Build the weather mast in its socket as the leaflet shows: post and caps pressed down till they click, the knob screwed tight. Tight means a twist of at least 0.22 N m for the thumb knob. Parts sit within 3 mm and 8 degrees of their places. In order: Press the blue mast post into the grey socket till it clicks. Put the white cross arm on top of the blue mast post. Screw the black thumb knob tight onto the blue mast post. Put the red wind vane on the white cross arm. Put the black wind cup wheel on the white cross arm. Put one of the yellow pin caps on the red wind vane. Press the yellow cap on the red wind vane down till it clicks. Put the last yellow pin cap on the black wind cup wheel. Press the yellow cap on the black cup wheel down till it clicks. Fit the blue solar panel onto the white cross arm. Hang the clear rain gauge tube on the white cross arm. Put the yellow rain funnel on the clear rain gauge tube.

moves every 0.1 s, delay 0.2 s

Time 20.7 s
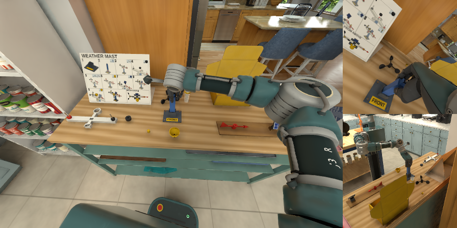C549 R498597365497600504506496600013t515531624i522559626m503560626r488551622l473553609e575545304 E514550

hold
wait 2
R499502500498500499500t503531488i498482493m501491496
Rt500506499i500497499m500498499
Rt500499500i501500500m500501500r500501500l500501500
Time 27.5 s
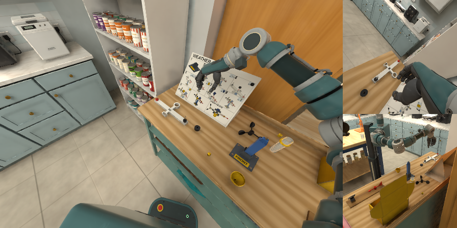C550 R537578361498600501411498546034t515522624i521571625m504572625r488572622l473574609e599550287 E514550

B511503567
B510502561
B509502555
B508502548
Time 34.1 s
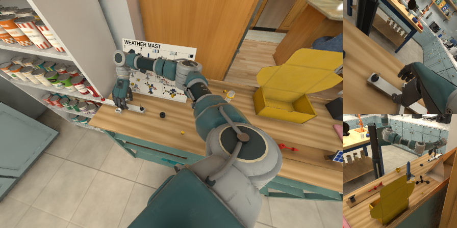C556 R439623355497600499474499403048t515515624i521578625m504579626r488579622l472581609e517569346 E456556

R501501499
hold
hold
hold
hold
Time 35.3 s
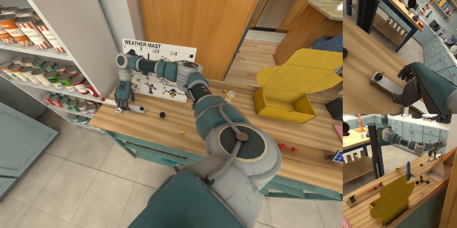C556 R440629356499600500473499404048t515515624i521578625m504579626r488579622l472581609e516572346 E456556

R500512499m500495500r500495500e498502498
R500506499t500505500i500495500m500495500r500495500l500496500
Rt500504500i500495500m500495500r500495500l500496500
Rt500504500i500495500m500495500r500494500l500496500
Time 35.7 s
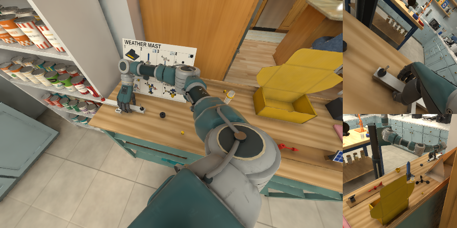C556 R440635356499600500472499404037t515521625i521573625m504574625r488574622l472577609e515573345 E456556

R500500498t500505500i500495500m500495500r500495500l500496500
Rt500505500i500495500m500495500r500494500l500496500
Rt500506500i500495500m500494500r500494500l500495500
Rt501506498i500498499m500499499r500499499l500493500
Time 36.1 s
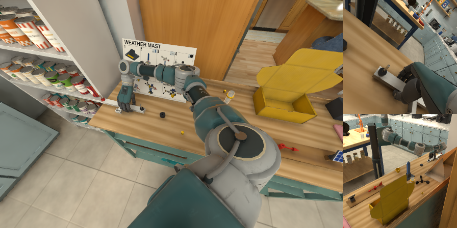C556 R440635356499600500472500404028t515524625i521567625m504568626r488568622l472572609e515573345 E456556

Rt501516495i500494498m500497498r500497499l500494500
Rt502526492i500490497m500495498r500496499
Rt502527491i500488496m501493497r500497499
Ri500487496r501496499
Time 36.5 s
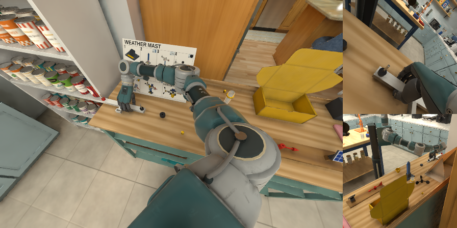C556 R440635356499600500472500404025t515526624i521566625m504566625r487566622l472565610e515573345 E456556

Rl500499500
R500498498
R501492498
R501485497500501500500
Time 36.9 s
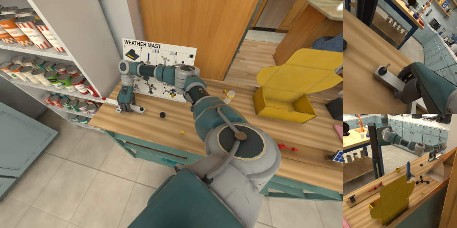C556 R440635356499600500472499404024t516527624i521566625m505566625r488566622l472563609e515573345 E456556

R502481493500504500500
R503480488500507500500
R504477483500511500500
R504474481500515500500
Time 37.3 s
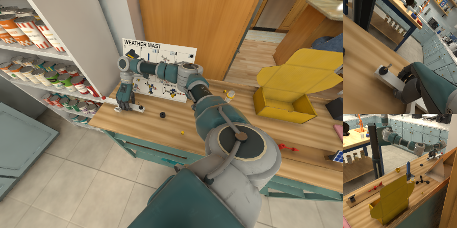C556 R441628353499600500467499406024t516527624i522566625m505566625r488566622l472563609e520571346 E456556

R504474481500517500500
R503476482500518500500
R501479485500519500500e523490501
R499482488500519500500e519489501
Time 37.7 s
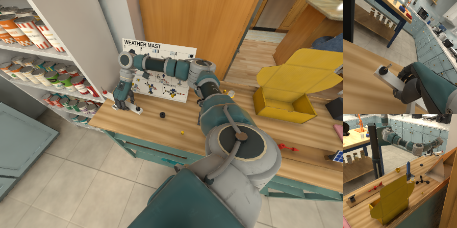C556 R442617346499600500445499416024t516527624i522566625m505566625r488566622l472563609e531568347 E456556

R498484490500519499500
R498486492500519499500
R497487495500519500500
R496488497500519500500t500525492m500493498r500495498
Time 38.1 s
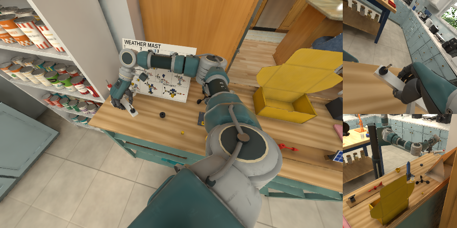C556 R441610343500600500424500435024t516527624i522566625m505566625r488566622l472563609e538564348 E456556

R495489498500519500500
R494490500501520500500
R494490502501520500500
R493490503501519500500
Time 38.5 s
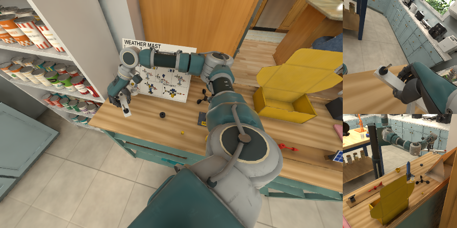C556 R439606343500600499409499459024t516527624i522566625m504566625r488566622l472563609e542562347 E456556

R492490505500519500500
R491490506500519500500
R491489507501519500500
R490489507501519499500e494491502
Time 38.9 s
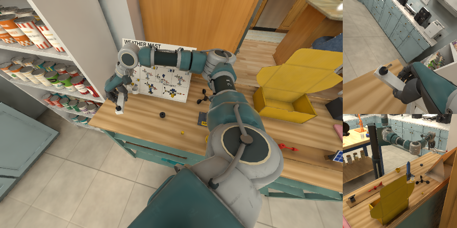C556 R436602345499600499401499487024t516527624i522566625m504566625r488566622l472563609e542560348 E456556

R490489508501519499500
R490489509501519500500
R490488509501520500500
R490487509501520500500
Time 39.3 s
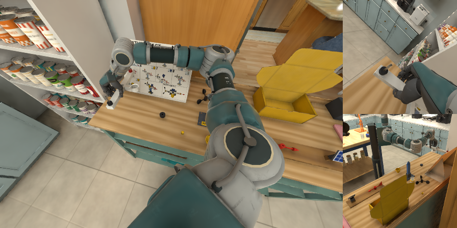C556 R432597349500600499401500515024t516527624i522566625m504566625r488566622l472563609e538556349 E456556

R489486510501519500500
R489486511500519499500
R489485511501519499500
R489485510501519500500
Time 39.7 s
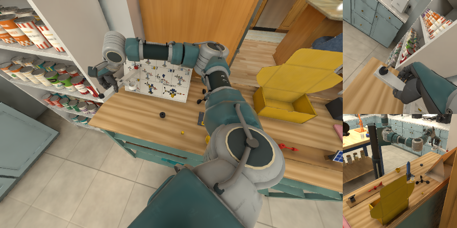C556 R427592354500600499409500542024t516527624i522566625m504566625r488566622l472563609e532554349 E456556

R490484510501519500500
R490483510501519500500
R490483509501519499500t499525492
R490484508501519499500e477486498
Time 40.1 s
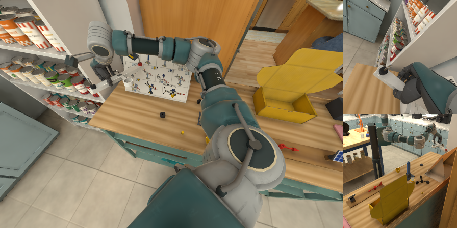C556 R422585359499600499425500566024t516527624i522566625m504566625r488566622l472563609e524551349 E456556

R491485508501519500500
R492485507501519500500
R493487506501518499500
R493489505501518499500
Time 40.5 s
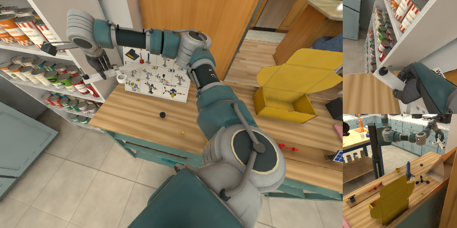C556 R418579363499600499447500585024t515527624i521566625m504566625r488566622l472563609e515546348 E456556

R495492503501516500500
R497495501500514500500
R499498500500511500500
R499500500501508499500
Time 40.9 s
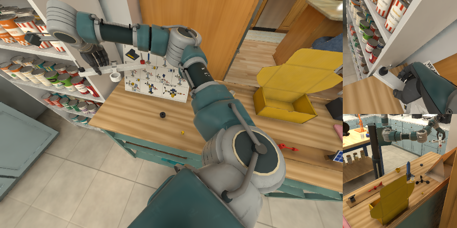C556 R416576366500600499469501595024t515527624i521566625m504566625r488566622l472563609e507543347 E456556

R500500499501505499500
R500499498
hold
hold
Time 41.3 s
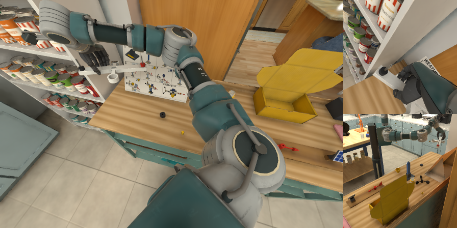C556 R416576366500600499477500597024t515527624i521566625m504566625r488566622l472563609e505543346 E456556

B497499496
B488498487
B476497473
R504497497500500500500 B463496458
B452494446
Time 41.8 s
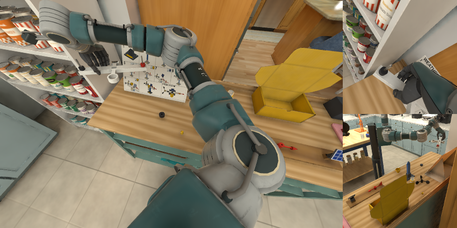C556 R417577366500600499477501597024t515527624i521566625m504566625r488566622l472563609e510543344 E457556

B443493437
B438493432
B436494429
B437495430
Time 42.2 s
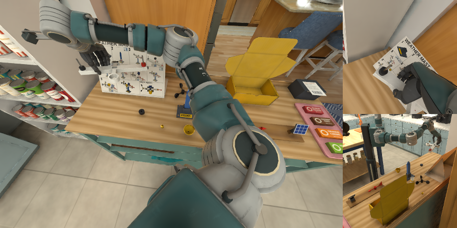C556 R417576366500600499477501597024t515527624i521566625m504566625r488566622l472563609e512543343 E457556

B440495433
B446495439
B455495448
B465496460
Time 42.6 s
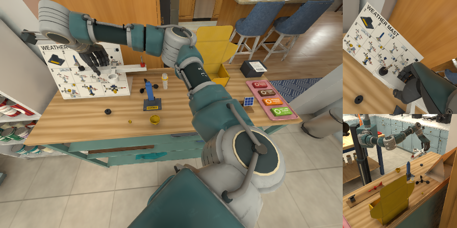C556 R416576366500600499477501597024t515527624i521566625m504566625r488566622l472563609e509543344 E456556

B477497474
B490498488
hold
hold
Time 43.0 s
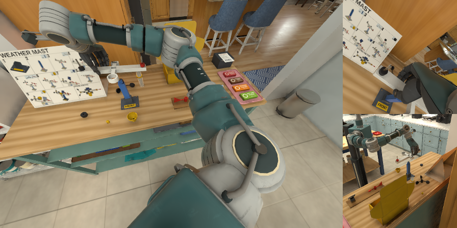C556 R415576366500600499477501597024t515527624i521566625m504566625r488566622l472563609e503543346 E456556

R500499499
hold
hold
hold
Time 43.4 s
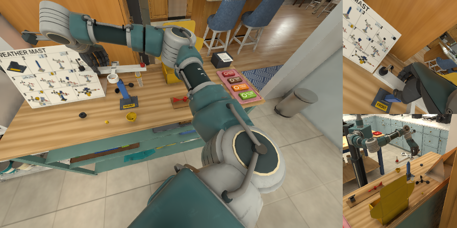C556 R416577366500600499477501597024t515527624i521566625m504566625r488566622l472563609e505543346 E457556

hold
hold
hold
R499505498500499500500
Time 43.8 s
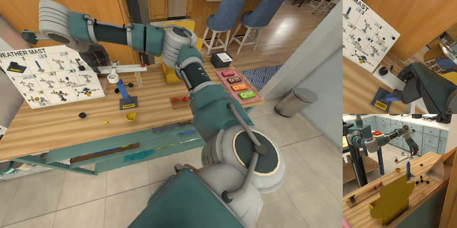C556 R416576366500600499477501597024t515527624i521566625m504566625r488566622l472563609e505543346 E456556

R498512497499498501500
R497518497499498501500
R497519498499498501500
R498516498
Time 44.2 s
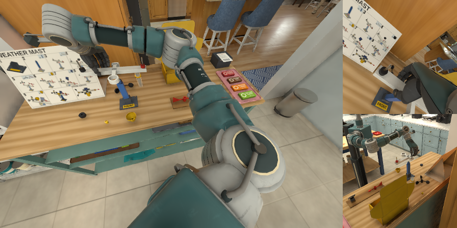C556 R415580366499600498475502597024t515527624i521566625m504566625r488566622l472563609e505546346 E456556

R500512498500499500500
R500506498
hold
hold
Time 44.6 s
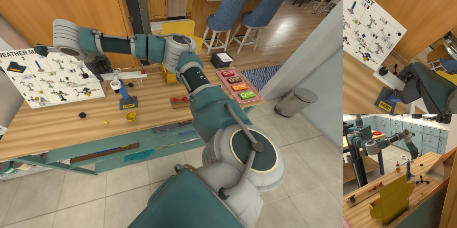C556 R415587365498600497473502596024t515527624i521566625m504566625r488566622l472563609e506549346 E456556

hold
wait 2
R500500497502500499500
R500502496504499496500
R499503495505499494500i499487496m500492497r501494498
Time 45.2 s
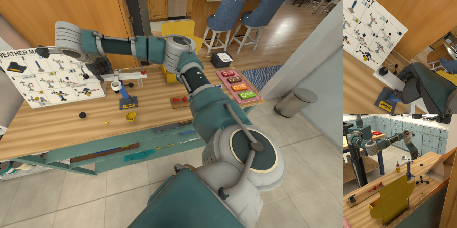C556 R415587365499600498473501596024t515527624i521566625m504566625r488566622l472563609e506549346 E456556

R499503496504500495500
R500504497
R501505498
R501505499501500500500
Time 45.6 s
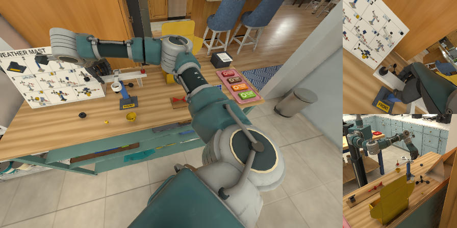C556 R415589364505600503472498596024t515527624i521566625m504566625r488566622l472563609e503549346 E456556

R500504498
R499504498
R500504498
R500504499
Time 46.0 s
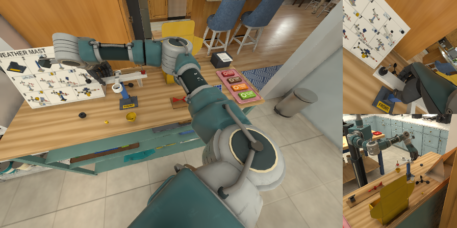C556 R415591364504600504472497596024t515526624i521566625m504566625r488565622l472563609e503550346 E456556

R500504499
R500504498
R500504498
R500504498e500499500
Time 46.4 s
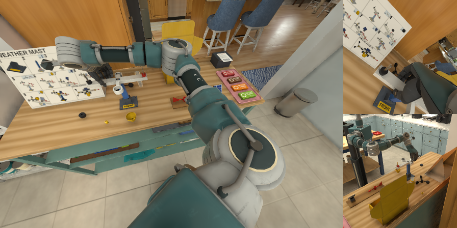C556 R415594364504600504472498596024t515526624i521566625m504566625r488565622l472563609e504551346 E456556

R500503498
hold
hold
Rt500524492m500493497r501496498
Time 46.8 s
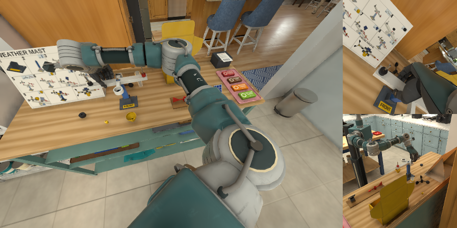C556 R414595364504600504472497596024t515526624i521566625m504566625r488565621l472563609e504551346 E456556

Rt500512498i499494499m500497499r500498499
R501499499t500499500i500501500m501500500r500500501
Rm500501500r500501500l500501500
Rt500499500i500502500m500502500r500502500l500502500
R500499498t500499500i500502500m500502500r500502500l500503500
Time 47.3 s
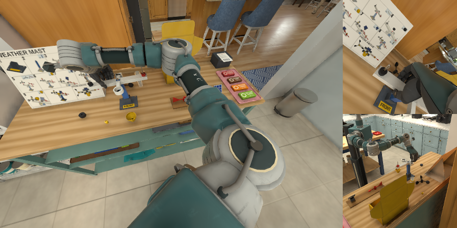C556 R415595364504600504472498596027t516525625i521567625m504567626r488566622l472563609e504551346 E456556

R500498498t500497500i500503500m500503500r500503500l500504500
R499489498t500492500i500508500m500508500r500509500l500512500
R498479497t500494500i500507500l500512500
R495473496i500504500
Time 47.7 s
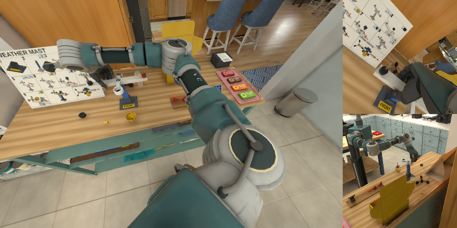C556 R415594364505600504472498596032t515522625i521570625m504570626r488569622l472567610e504550346 E456556

R491471496500499500500r499502500
R482473494500498500500
R472478491500497500500
R464488488499496501500e468490486
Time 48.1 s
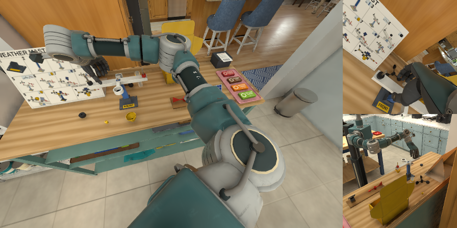C556 R412583364504600504472498596043t515517625i521576625m504576626r488577622l472578610e499545344 E456556

R460498486499494501500
R459511484500493501500
R460521483500492501500
R463531482499491501500
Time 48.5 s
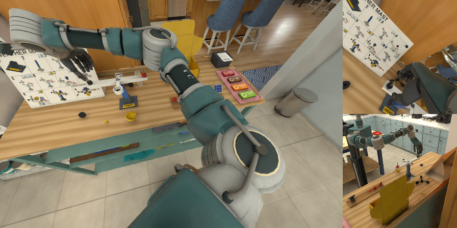C556 R396579359504600503465499594044t515517625i521576625m504576626r487577622l472578610e485543338 E456556

R467536482499491501500
R471540483499491501500
R475542483499490501500e483520486
R480544484500489501500e490521489
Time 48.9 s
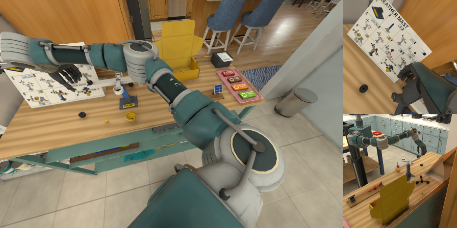C556 R381593351503600501453500588044t515517625i521576625m504576626r487577622l472578610e475551331 E456556

R484544486500489502500e492523491
R491543489499490502500e497524495
R496537492499490502500
R500529496499492501500
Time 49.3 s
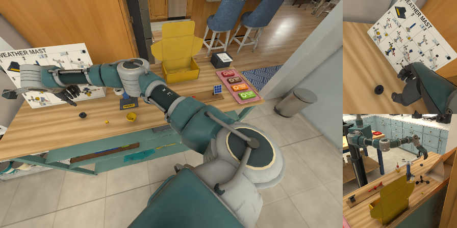C556 R373613345502600500439501580044t515517625i521576625m504576626r487577622l472578610e472561327 E456556

R501521498499494501500
R500511498
hold
R500499498
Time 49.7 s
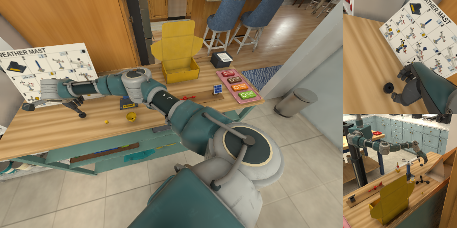C556 R372624344500600499431501572044t515517625i521576625m504576626r487577622l472578610e473566327 E456556

hold
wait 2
Ri500502501m500499499
Rt500493501i499509502m500490495r500494498l501499500
Rt500483501i497519501m501477480r501478487l503485496
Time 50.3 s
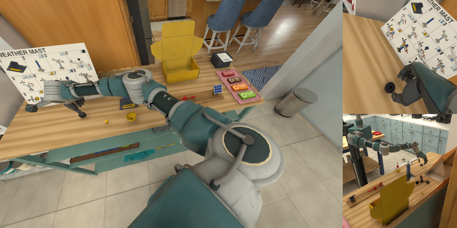C556 R372625344500600499431501572044t515517625i521576626m504576625r487577622l472578610e473566327 E456556

Rt500475499i495524498m502471462r502467467l506466482
Rt500478497i496520496m502480458r503471454l506463460
Ri497511497m501491472r502488462l504479457
Rm500499489r501498479l501495473
